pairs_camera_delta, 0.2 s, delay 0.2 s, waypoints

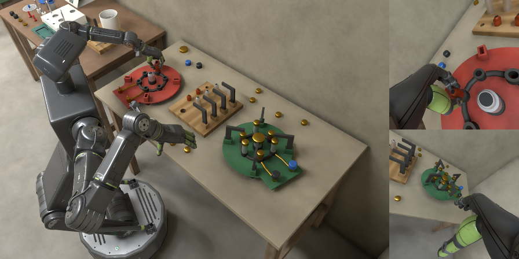R -68 60 1177, 6 64 76, 91 -34 22, 96, tips 15 -12 123, 21 106 124, 4 106 125, -13 107 122, -28 104 102. L -206 -343 1868, 7 65 76, -95 26 -14, 15, tips 15 -31 124, 23 -62 125, 6 -61 125, -10 -43 56, -22 -42 51. Base. Camera 2082, -6 -65 -76

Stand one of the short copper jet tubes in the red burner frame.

R: position x=+0 y=+0 z=+0 rotation rx=-0.4 ry=-0.5 rz=-0.3 | L: position x=+1 y=+7 z=+8 grip=-14 thumb thumb_x=+2 thumb_y=-23 thumb_z=-8 index index_x=-1 index_y=+12 index_z=-4 middle middle_x=+0 middle_y=+10 middle_z=-4 ring ring_x=+0 ring_y=+1 ring_z=+0 little little_x=+1 little_y=+1 little_z=+0 | base forward=+0 left=+0 turn_left=+0.0
